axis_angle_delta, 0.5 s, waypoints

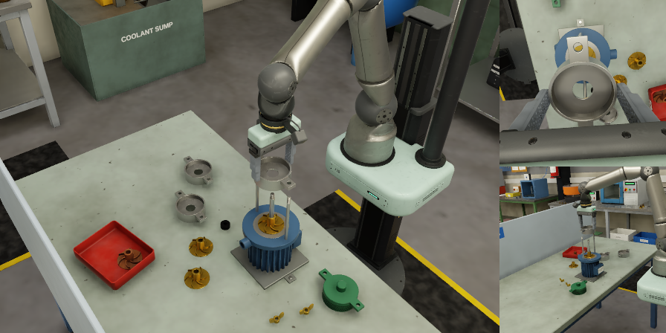R 495 62 320, 0 0 -100, 100 -7 0, 86. Base. Camera 1121 710 1117, -49 -57 -66, -76 65 1

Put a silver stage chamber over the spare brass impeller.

position: 0.1 0.3 -1.4; rotation: 0.70 -0.71 -0.02 0.1; gripper: 7.5
base: 0.0 0.0 0.0
